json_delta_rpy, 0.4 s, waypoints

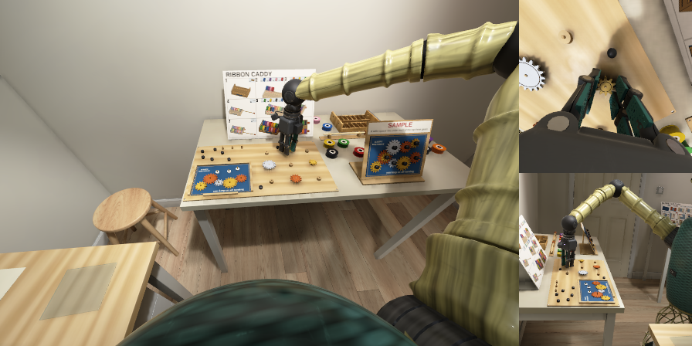R 726 -251 835, 0 -1 -100, 50 -87 1, 28. Camera 130 -16 1300, 70 -13 -70, -19 -98 0

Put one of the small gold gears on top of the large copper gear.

{"arm": {"position": {"x": -6.1, "y": 19.5, "z": 19.0}, "rotation": {"roll": -0.1, "pitch": 0.2, "yaw": 0.0}, "grip": 0.16}}
